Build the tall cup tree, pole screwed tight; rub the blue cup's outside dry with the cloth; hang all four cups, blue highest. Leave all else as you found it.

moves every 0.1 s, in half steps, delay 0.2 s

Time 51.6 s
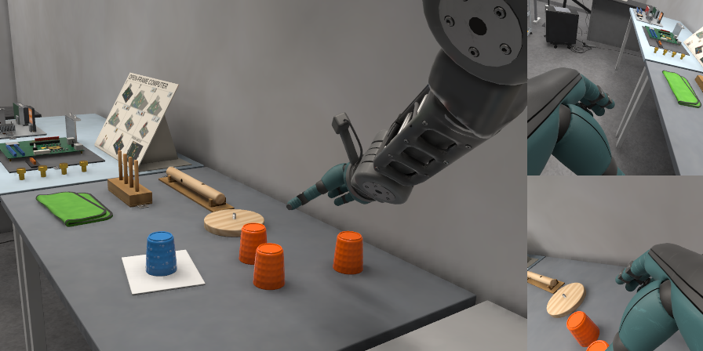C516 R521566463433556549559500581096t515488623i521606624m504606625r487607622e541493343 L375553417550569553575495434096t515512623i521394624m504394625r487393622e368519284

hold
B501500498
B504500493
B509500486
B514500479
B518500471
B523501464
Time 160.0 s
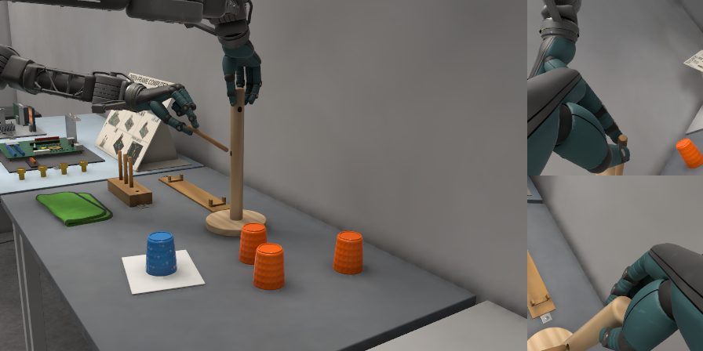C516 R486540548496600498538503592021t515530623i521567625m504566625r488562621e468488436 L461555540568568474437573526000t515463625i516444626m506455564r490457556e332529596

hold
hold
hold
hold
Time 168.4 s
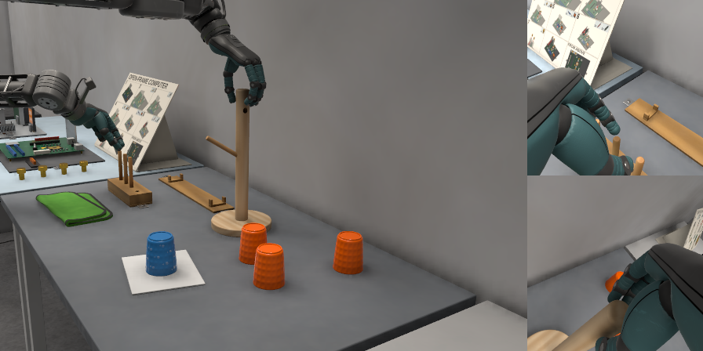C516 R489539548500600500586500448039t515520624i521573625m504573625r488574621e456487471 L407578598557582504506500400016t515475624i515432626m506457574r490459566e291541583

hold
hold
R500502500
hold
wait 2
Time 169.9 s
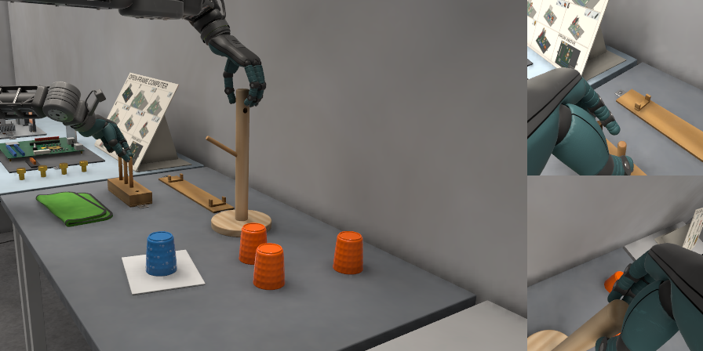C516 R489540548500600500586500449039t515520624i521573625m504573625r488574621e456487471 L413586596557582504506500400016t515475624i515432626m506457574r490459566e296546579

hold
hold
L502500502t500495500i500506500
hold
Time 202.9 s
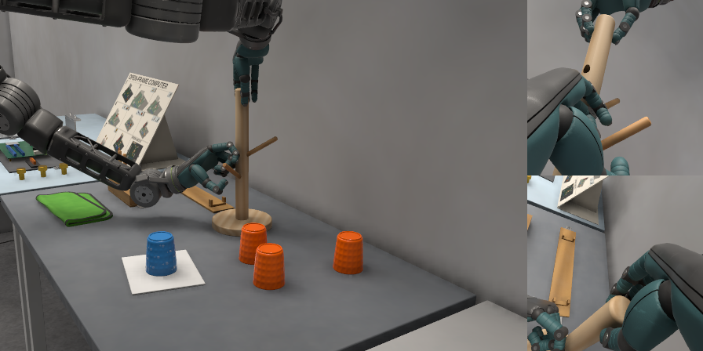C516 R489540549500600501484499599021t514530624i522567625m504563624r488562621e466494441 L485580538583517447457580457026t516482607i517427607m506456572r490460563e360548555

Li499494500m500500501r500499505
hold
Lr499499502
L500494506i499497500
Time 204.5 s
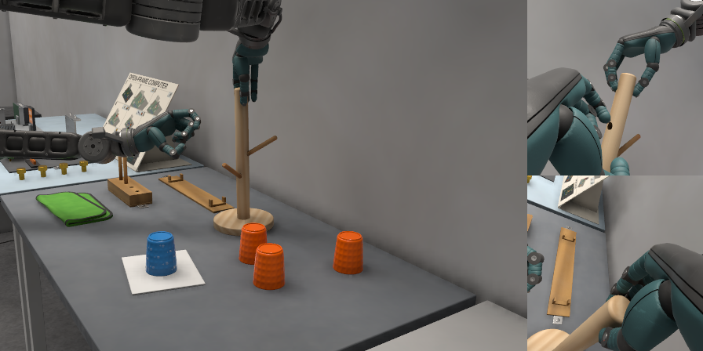C516 R489539549500600500484499599021t515529624i522567625m504563624r488562621e467494441 L460560543588527460453565440027t516482606i516424608m506456574r490460567e318563548

hold
hold
hold
Lt501501503i500498505
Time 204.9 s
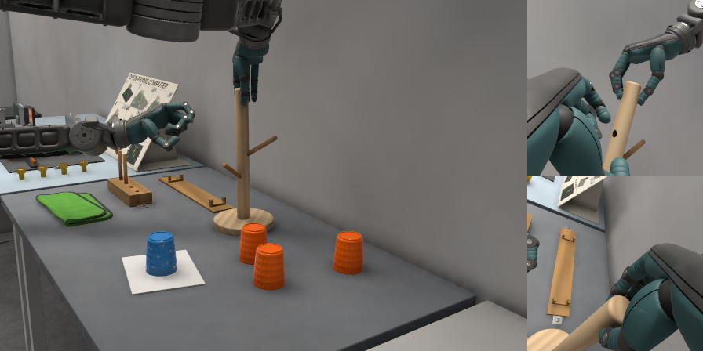C516 R489540549500600500484500599021t515529624i522567625m504563624r488562621e467494441 L459558543588527461453563438027t516482606i516424608m506456574r490460567e316563545

Lt502508512i499489514
Lt501518517i499478516
Lt498525513i500477510
Lt499520505i500487503
Lt498512499i500493499
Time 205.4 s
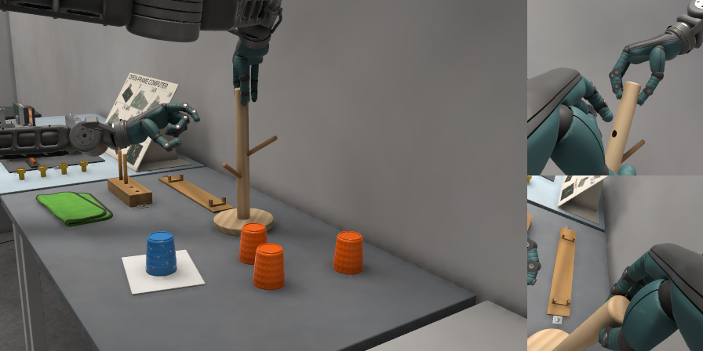C516 R489540549500600500484500599021t515529624i522567625m504563624r488562621e467494441 L459558543588527461453563438050t518495622i515405624m506456574r490460567e316563545

hold
hold
hold
hold
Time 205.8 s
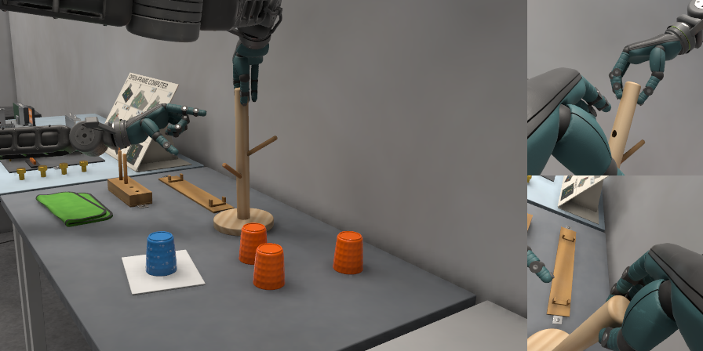C516 R489540549500600500484500599021t515529624i522567625m504563624r488562621e467494441 L459558543588527461453563438071t515512623i515394624m506456574r490460567e316563545

hold
hold
hold
Rt503522493i498481494
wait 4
Ri500483494
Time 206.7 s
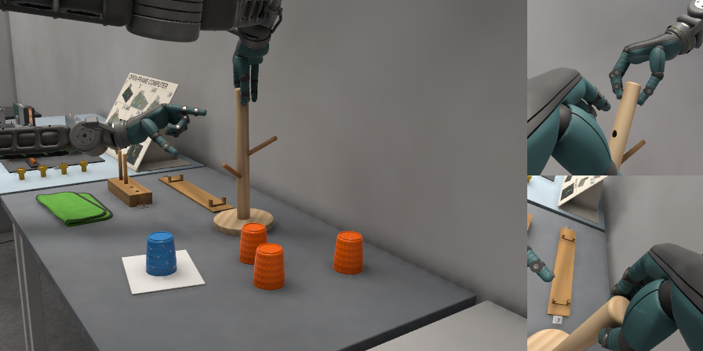C516 R489540549500600500484500599021t515529624i521566625m504563624r488562621e467494441 L459558543588527461453563438072t515512623i515394624m506456574r490460567e316563545

hold
Rt502522492
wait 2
Rt503523492i499482494
hold
Rt503524492
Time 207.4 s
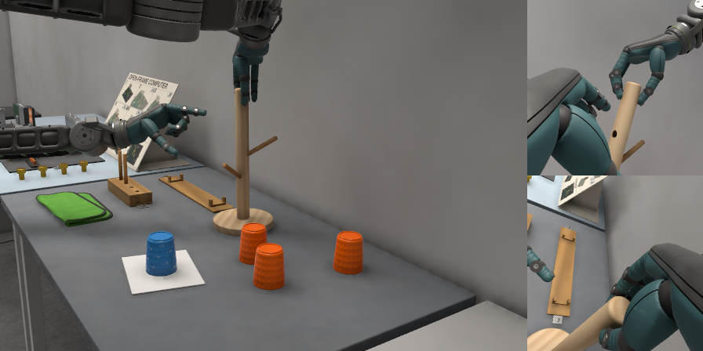C516 R489540549500600500484500599021t514529624i521566625m504563624r488562621e467494441 L459558543588527461453563438072t515512623i515394624m506456574r490460567e316563545

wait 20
R500506500t503521493i499484495m500495498 L486502512498494504500t500496501i500502501
R504506502t502510498i499493498m500498499 L471506527494488510500t500483502i500511502
R504506504498500500500t500499500i500501500m500501500 L455510542489482518500
R502506504498502500500t500497500i500502500m500503500r500503500 L446510554487478522500t500487500i500514500
R500506502498512500500t500496500i500504500m500504500r500505500 L442510560485476522500t500490500i500511500
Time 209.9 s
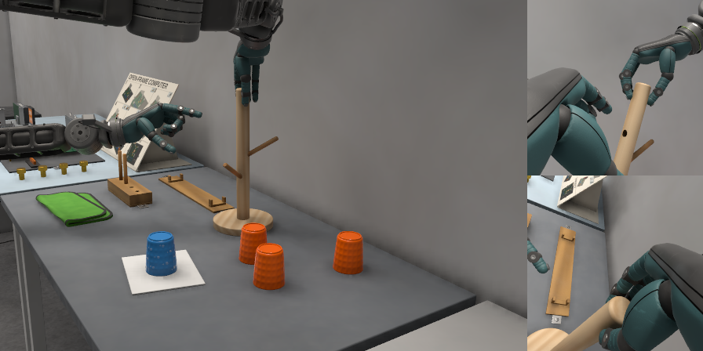C516 R490540549500600500484500599022t514528624i521567625m504563624r488562621e466494442 L454559548589531467454558433054t515499625i515404626m506456574r490460567e312564536

R500504500500522500500t501492500i500508500m500509501r500511500 L440512562485474522500t500488500i500510500e485490399
R500498500502532500500i500506500m500510501r500510500 L442512562487474524500t500487500i500512500e493486416
R502498500502536500500t501496500i500502500m500507501 L442512562487474524500t500489500i500511500e498486432
R500498502500538500500m500502500 L444510562485474524500t500491500i500511500e500488448
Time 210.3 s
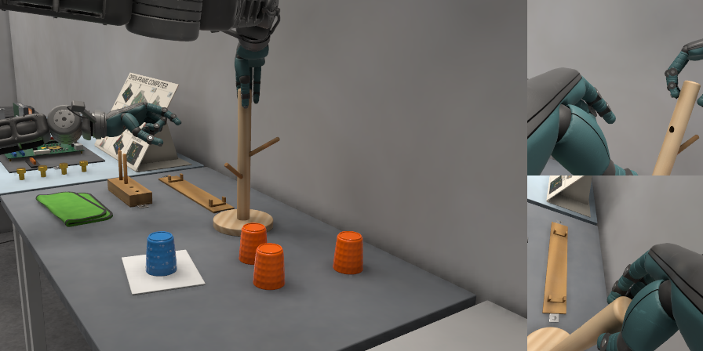C516 R490541550500600500497500600038t515521624i521574625m504572625r488571621e467493440 L442562561588543478459544420033t515485625i515418626m506456574r490460567e308563516

R500500502500538500500m500499500 L444512562485474524500t500501500i500502500r500500499e501490462
R500498502500538500500 L444510562487474524500t501496499i501507499m500500498r500500498e501494478
R502498500500538500500 L442510562487474522500t500500499i500503499m501500500r500500499e498498492
R500500500500538500500 L444510562485474522500t500495499i500506499m500500499r500500499e498502506
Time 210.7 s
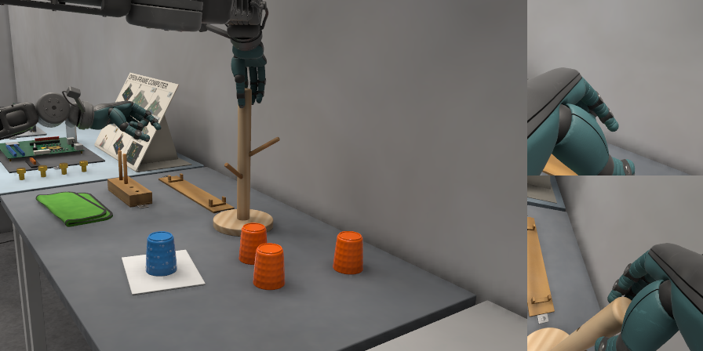C516 R490541550500600500524500597039t515520624i521574625m504574625r488574621e467490438 L430565574583555489468529410023t515479625i515427625m506456574r490460566e308561508

R500500502502540500500 L444510562485474524500t499498500i499502500m500500501r500500501e495506522
R500500502502540502500 L446510564487474524500t500498500i500502500e493508536
R500498502500538502500 L446510562487474524500i500500501e490510550
R500500500500538500500 L446510564485474524500t500498500i500503500e488510560
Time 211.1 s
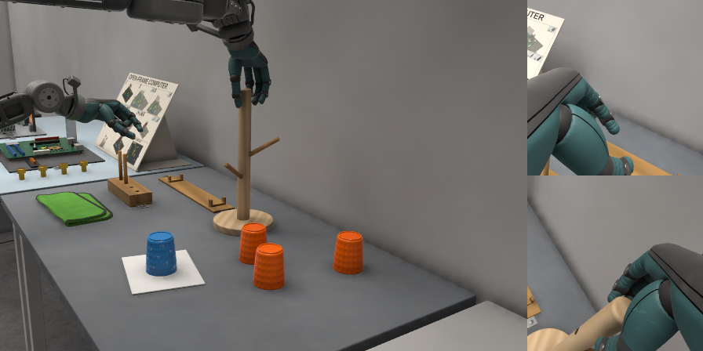C516 R490541550500600500550500586039t515520624i521574625m504574625r488574621e467488439 L418567587574567497482515403016t515475624i515431625m506457573r490460566e307562512

R500500500500538500500 L446510564485476524500t500501500i500499500e484508571
R500500500500540500500 L444516564487476522500t500496500i500504499r500500499e475504585
R500500502500538500500 L448526560487476522500t500500501i500499500r499500500e467498591
R498502502500538500500 L465540541491484516500e465494575
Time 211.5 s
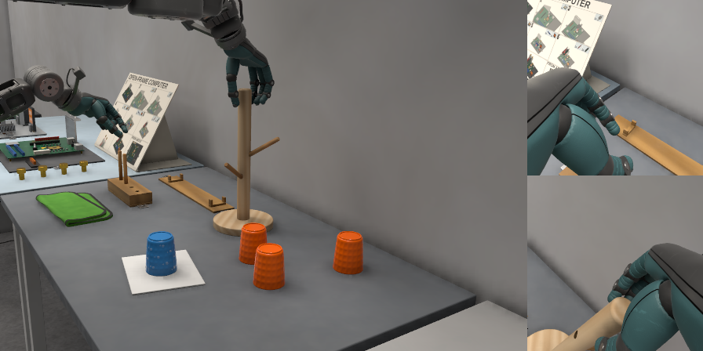C516 R490540550499600500572500570039t515520624i521574625m504574625r488574621e467487441 L406570600563578502498504400015t515474624i515432625m506457574r490460566e303563526

R500500500500538500500 L483546519496492508500t500502500r500500501e468492547
R500500498500540500500 L496536502e479494521
R500500498500538500500
R502500500500538500500
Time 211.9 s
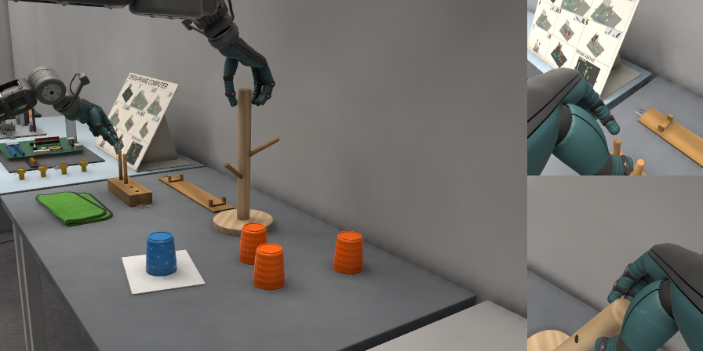C516 R490541550500600501588500548039t515520624i521574625m504574625r488574621e466487446 L401578606557582503506500400016t515475624i515431625m506456574r490460566e297562537

R502500500500538502500e493492532
R500500500500536500500 Le500500500
R500500500498530500500e491500530
R500498502498516500500
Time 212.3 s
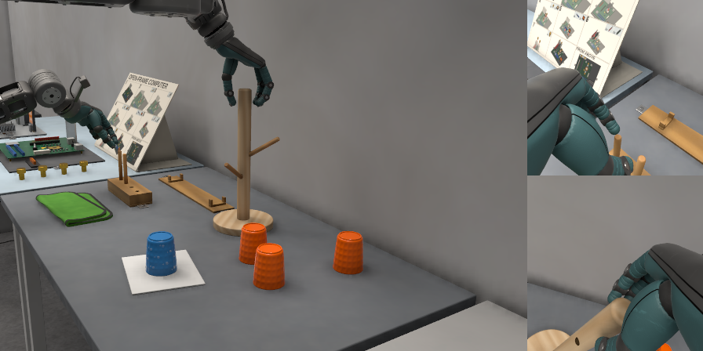C516 R491541550499600501597500522039t515520624i521574625m504574625r488574621e465486452 L401579606557582503506500400016t515475624i515431625m506456574r490460566e297563538

hold
R500498500500500500500
hold
R500500500 L502500500
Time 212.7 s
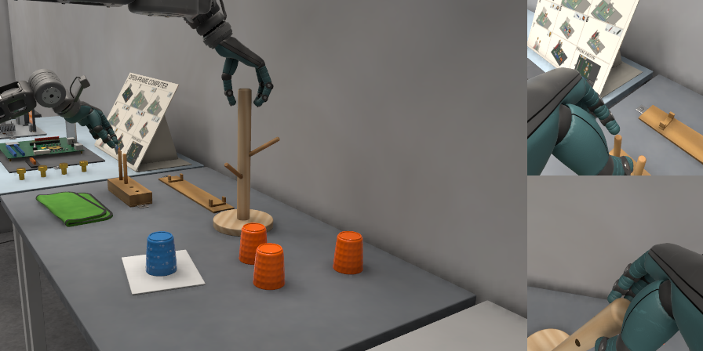C516 R491541550499600500599501515039t515520624i521574625m504574625r488574621e464486454 L401578606557582503506500400016t515475624i515431625m506456574r490460566e297561537

L510506498e500502514
L520514495e505502518
L526522493e507502520
L528528491e512502510
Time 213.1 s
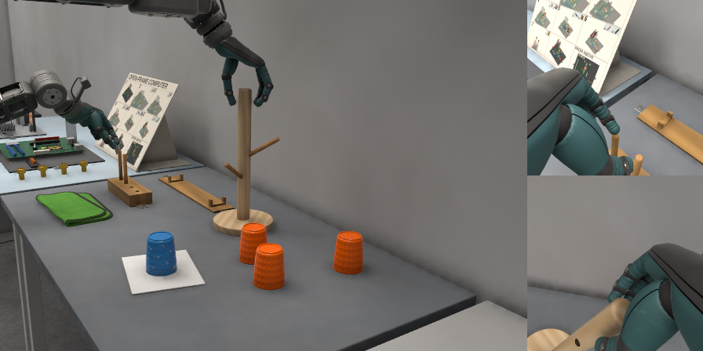C516 R490541550499600500599501515039t515520624i521574625m504574625r488574621e464487454 L403580605557582504506500400016t515475624i515431625m506456574r490460566e297562539

L520532495
L510530496
L502526498
L502520500
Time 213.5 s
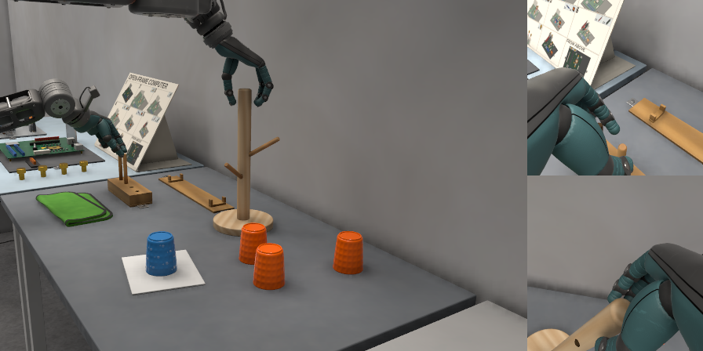C516 R491541550499600500599501515039t515520624i521574625m504574625r488574621e464486454 L407585604557582504506500400016t515475624i515431625m506456574r490460566e299562540

L502512500
hold
hold
hold
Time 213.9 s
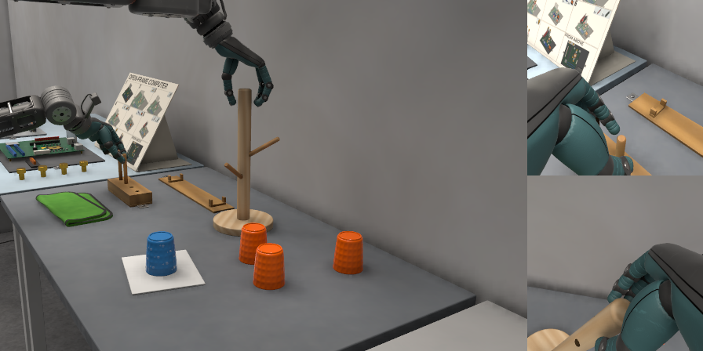C516 R491541550499600500599501515039t515520624i521574625m504574625r488574621e464486454 L408588604557582503506500400016t515475624i515431625m506456574r490460566e299562540

Lt500495500i500504500
hold
hold
Lt500496500i500504500
L502500500i500504500
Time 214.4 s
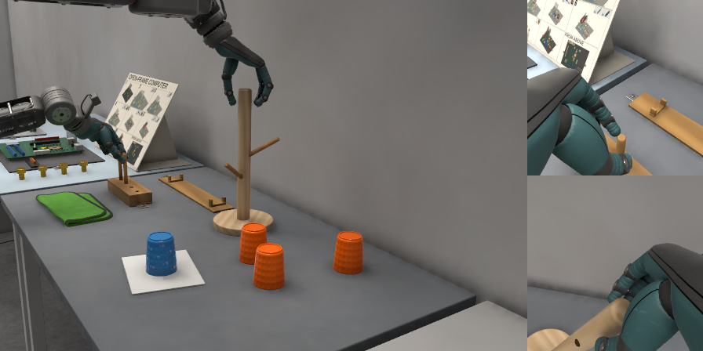C516 R490541550499600500599501515039t515520624i521574625m504574625r488574621e464487454 L408588604557582503506500400010t515471624i516435625m506456574r490460566e299562540

Lt500497500i500504500
Lt500496500i500504500
Lt500496500i500504500
Lt499496500i500504500
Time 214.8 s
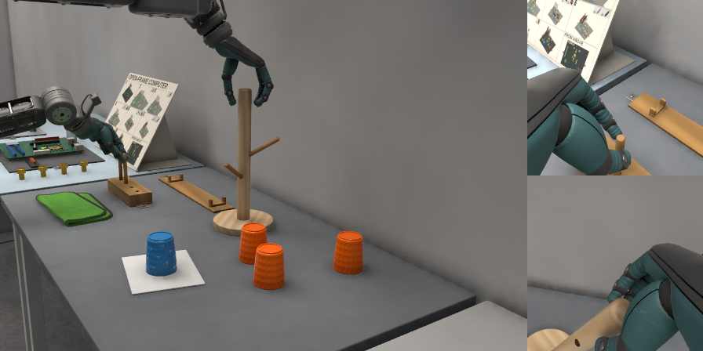C516 R491541550499600500599501515039t515520624i521574625m504574625r488574621e464487454 L408588604557582503506500400004t515467624i516439625m506456574r490460566e299562540

Lt500496500i501505500
Lt500499500i500501500
Lt501495498i501505498m500500499r500500498
Lt501493497i501507497m500500497r500500497
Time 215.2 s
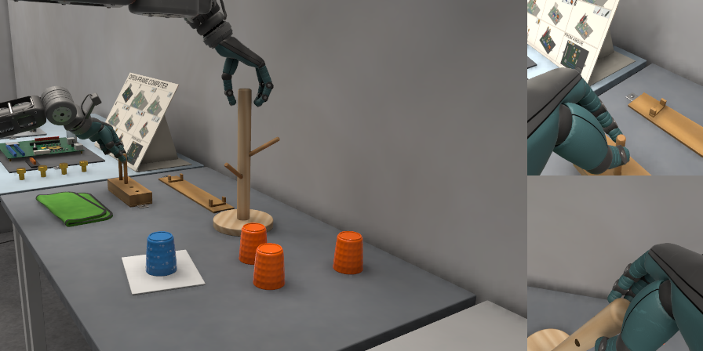C516 R491541550499600500599501515039t515520624i521574625m504574625r488574621e464487454 L408588604557582503506500400000t515464625i516442626m506456574r490460566e299562540

Lr500500497
Lt500492498i501507498m500500497r500500497
Lm500500497r500500497
Lt501492498i501507498m500500497r500500497
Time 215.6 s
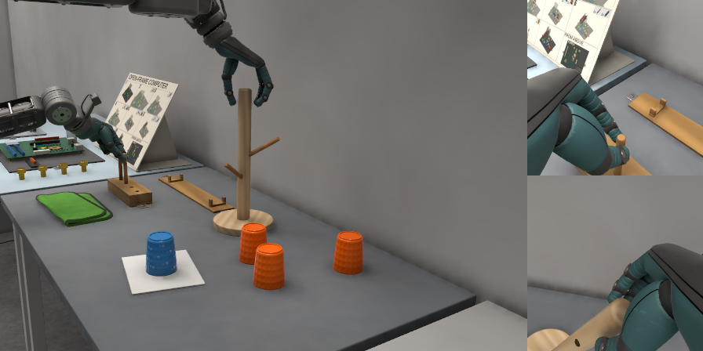C516 R491541550499600500599501515039t515520624i521574625m504574625r488574621e464487454 L408588604557582503506500400000t515464624i516443625m506456571r490459563e299562540

Lm500500497r500500497
hold
Lm500500497r500499497
hold
hold
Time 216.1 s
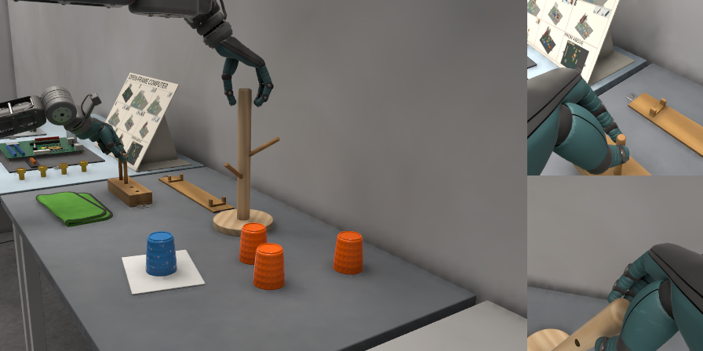C516 R491541550499600500599501515039t515520624i521574625m504574625r488574621e464487454 L408588604557582503506500400000t515463624i516443625m506456566r490459558e299562540

Lm500499498r500499499
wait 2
R500498500t500511500i500489500m500489500r500489500 L500486500
L500472500
R500496500500500498500t500502500i500498500m500499500r500494500 L500454500
R500496500t501507498i499498498m500501499r500498500 L504444494502504500500e501498516
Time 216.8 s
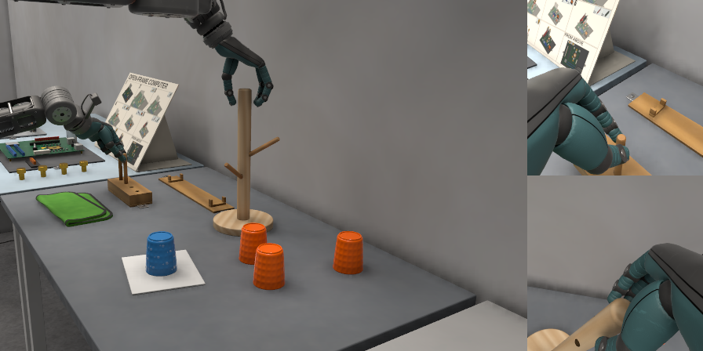C516 R490540550499600500599501515029t515525624i521568626m504568625r488568622e464486454 L408587604557582503506500400000t515463624i516443625m506455564r490458557e300562540

R500496500500490498500t502519494i499491497m500498498 L519438477510514498500e499496520
R500498500500478500500t503529489i499485495m501493497 L533438459518524497500e497496520
R500498500500468500500t502526491i500484495 L542444447520530497500
R502498500500464500500t502525491i499481494m500492498r500498500 L540452447520530497500
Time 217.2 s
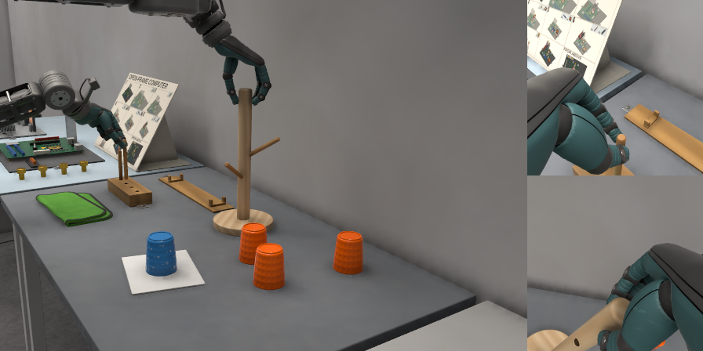C516 R490540550500600500598500520023t516529623i521568625m504566624r488564621e464486453 L410575601558581504500504400000t515463624i516443625m506455564r490458557e300562543

R500498502500460500500t502525491i499480494m500492498e509494468 L538460449522532497500
R500498500500460500500t503526490m500491498r500497500 L534466449522532497500e489492524
R500498500500462500500i500480494e507500470 L534468449520532497500e489486526
R500498500500462500500 L534464449520532495500e493480524
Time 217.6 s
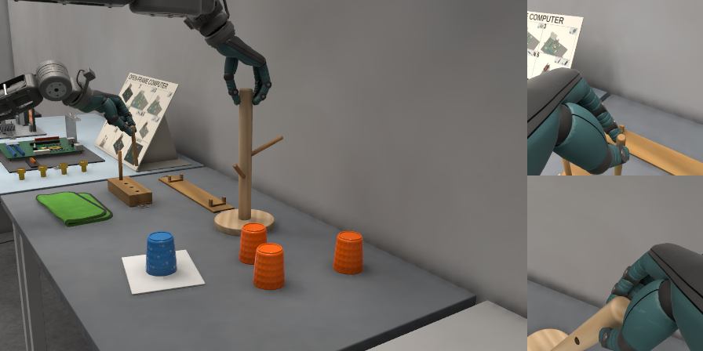C516 R490540550501600500590499544022t516530623i520567625m504565624r488562621e466485447 L418566590560580503479520404000t515463624i516443625m506455564r490458557e299562547

R500502500500462500500 L534472451522530495500e499494528
R500500498500462500500 L534468449522530495500
R500500500500462502500t502526491i498481494m501494498 L534468449520532497500
R500500500500462502500 L534468449520532497500
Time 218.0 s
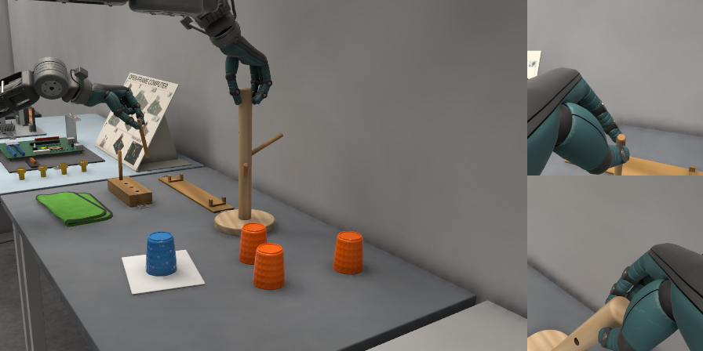C516 R490540550501600500574499567021t516529624i522567625m504564625r488561621e467486442 L425559580563578502460535415000t515463624i516443625m506455564r490458557e298560553

R500498500500462500500t502524491i498482494 L534468449522532497500
R500500498500462500500t501523492i499482494 L534468449522532495500
R500500500500466500500t501522492 L534470451520532495500
R500500500500470500500i499483494 L536472451520530497500
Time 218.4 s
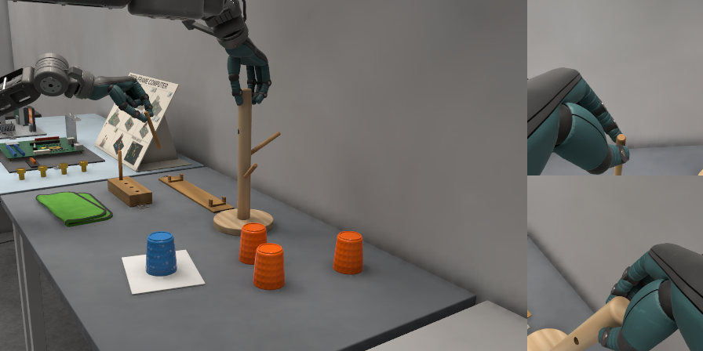C516 R490540550500600500554500584021t516530624i521567626m504564625r488561621e467488438 L432553569565576499443547432000t515463624i516443625m506455564r490458557e301558560

R500502500500482500500 L536472451520530497500
L538474449522532497500e534480547
L538478451522532497500e538478549
R500502500 L540480453520532497500e542478547
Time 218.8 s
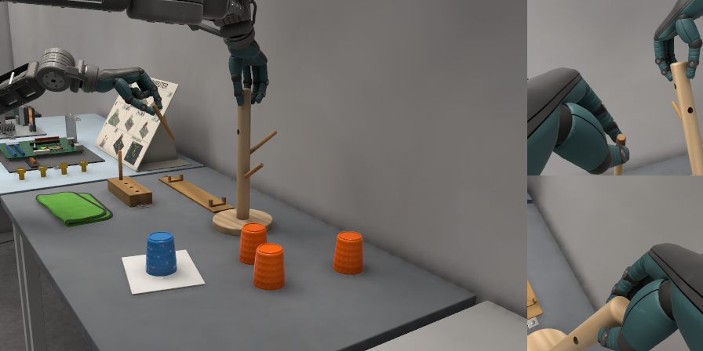C516 R490540550500600500539500592021t516529624i521567625m504564625r488561621e467489438 L440547559566575496432557454000t515463624i516443625m506455564r490458557e308555568

Rt500523491i500482494 L540480451520532497500e545478544
L538480451520530497500e549474542
L538480451520530497500
L540482451520532497500
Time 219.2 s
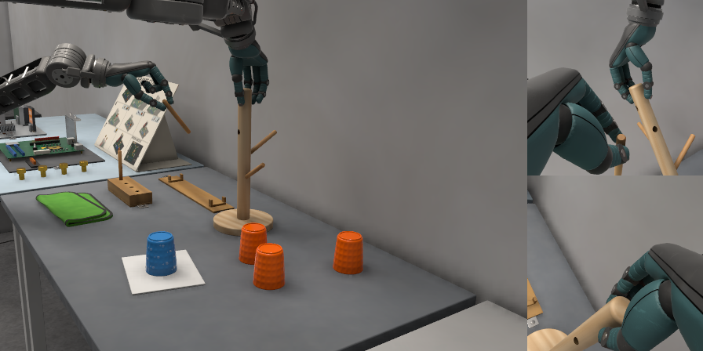C516 R490540550500600500539500592021t516529624i522567625m504564625r488561621e467489438 L448543549566574493426564479000t515463624i516443625m506455564r490458557e317550577

L540480451522532495500
L542482453522532495500
L545492462518528497500
L549500476516524499500
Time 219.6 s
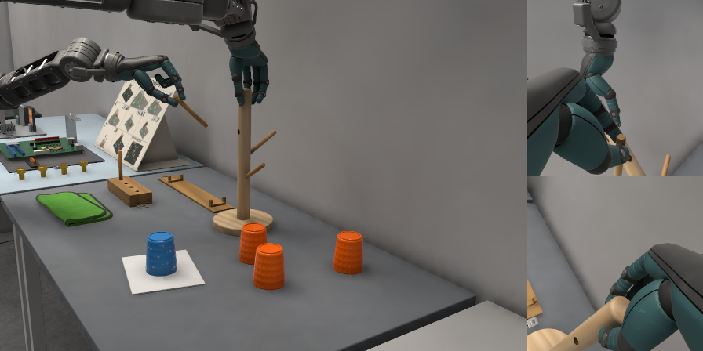C516 R490540550500600500539500592021t516529623i522567625m504564625r488561621e467489438 L456539539567574490426567506000t515463624i516443625m506455564r490458557e329543585

Rt501524492i498482494m500493497 L540508491510516498500
L528512505
L512512506
hold
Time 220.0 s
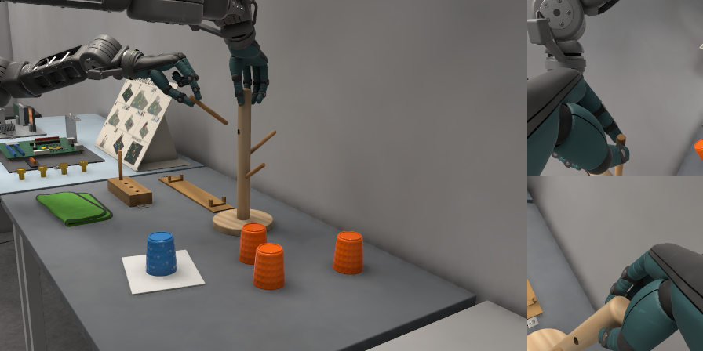C516 R490540550500600500539500592021t515529624i522567625m504564625r488561621e467489438 L465539535566574488429567523000t515463624i516443625m506455564r490458557e337537588

R500502500
hold
L500502500
L504504504
L506508506
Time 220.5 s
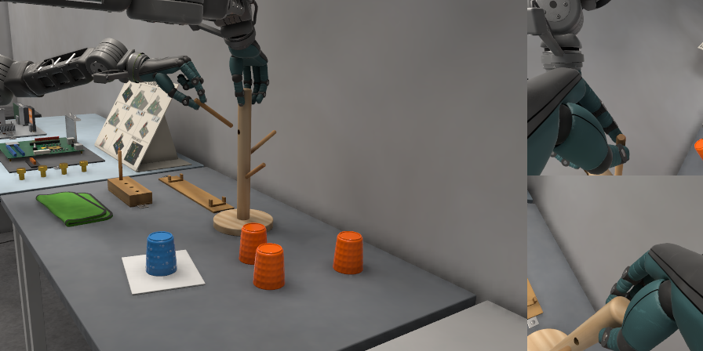C516 R490540550500600500539500592021t515529624i522567625m503564624r488561621e467489438 L466540536566574487430567523000t515463624i516443625m506455564r490458557e338537588

L510512510
L512514510502498498500
L512514510
L510512508
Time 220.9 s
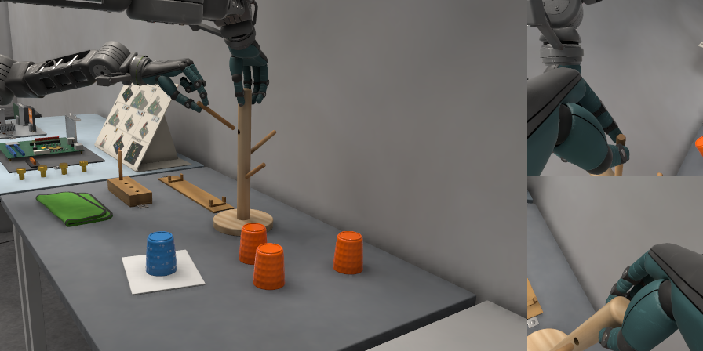C516 R490540550500600500539500592021t515529624i522567625m503564624r488561621e467489438 L468543538567574488430567523000t515463624i516443625m506455564r490458557e338537588

L512510508
L512508508
L508508504
L506506504
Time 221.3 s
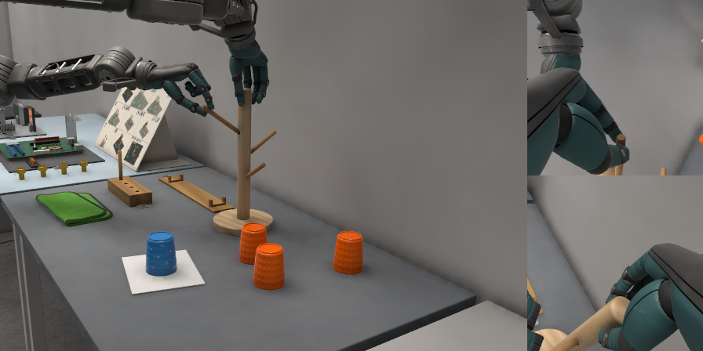C516 R490540550500600500539500592021t515529624i522567625m503564624r488561621e467489438 L470545539567573489430568523000t515463624i516443625m506455564r490458557e339537588

hold
hold
hold
L502504502
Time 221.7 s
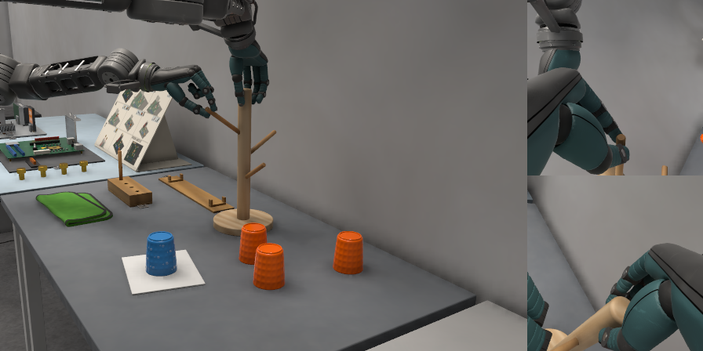C516 R490540550500600500539500592021t515529624i522567625m503564624r488561621e467489438 L471545540567573489430568523000t515463624i516443625m506455564r490458557e340537588

L508508504
L512510506
L514510508
L512510508
L510508508
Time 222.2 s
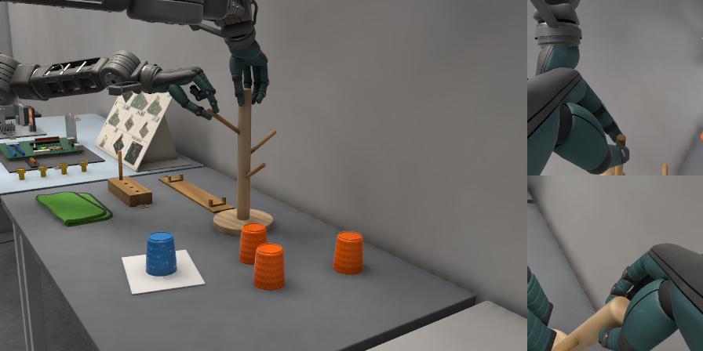C516 R490540550500600500539500592021t515529624i522567625m503564624r488561621e467489438 L472547541567573489430568523000t515463624i516443625m506455564r490458557e341537587

L506504504
hold
hold
Rt501518494i499486496m501495498 Lt501495498i501506498
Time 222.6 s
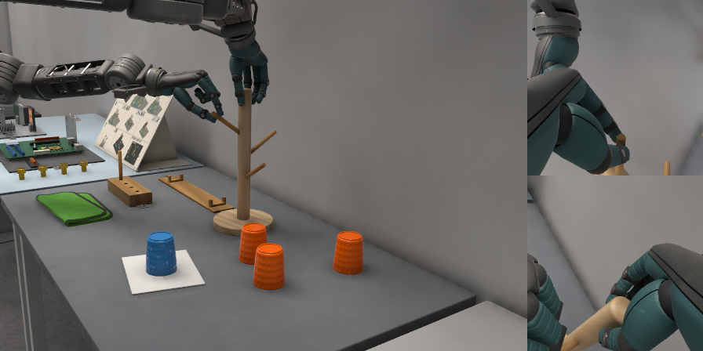C516 R490540550500600500539500592021t515529624i522567625m503564624r488561621e467489438 L474548542567573489430568523000t516463624i516443625m506455564r490458557e342537587

Rt500506498i500495499m500498499 Lt500498499i500502499
Rt500499500i500501500m500501500r500501500 Lt500501500i500499500
Rt500497500i500503500m500503500r500504500 Lt500503500i500496500
Rt500495500i500505500m500505500r500506500 Lt500505500i500495500
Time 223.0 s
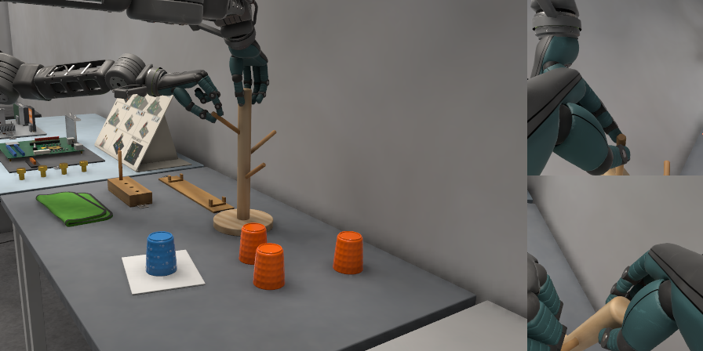C516 R490540550500600500539500592023t515528624i522568625m503565625r488561621e467489438 L474548542567573489430568523001t516464624i516442625m506455564r490458557e342537587

Rt500491500i499508500m500509500r500511500 Lt499510500i499490500m500499503r500501504
Rt500494501i499505500r500510500 Lm500501507r500501505
Ri499501500m501504501 Lm500501505r500501505
Lm500500503r500501505
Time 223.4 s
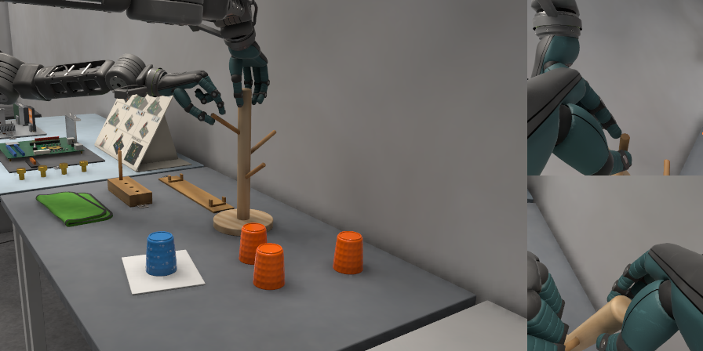C516 R490540550500600500539500592039t515520624i521575625m503573625r488571622e467489438 L474548542567573489430568523014t515473624i515433625m507455567r490459560e342537587

Lm500500502r500501504
L498500498
L490492494m500500502r500500502
L476482487m500500502
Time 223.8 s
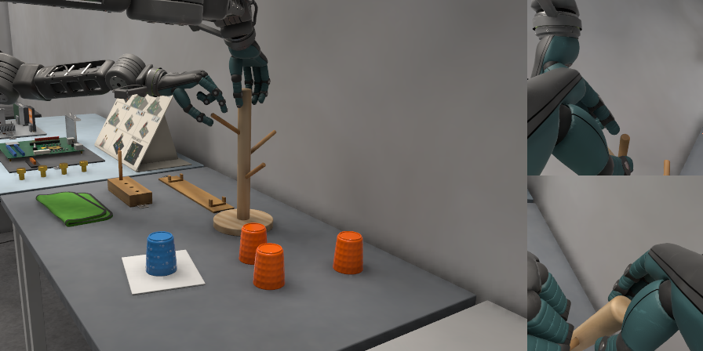C516 R490540550500600500539500592039t515520625i521574625m504574626r488574621e467489438 L474548542567573489430568523017t515475624i515431625m507456571r490460565e342537587

L458472489496496502500
L444470494492490502500m500500502
R498500502 L433478514486480502500
L431490534482474503500m500501501e425538479
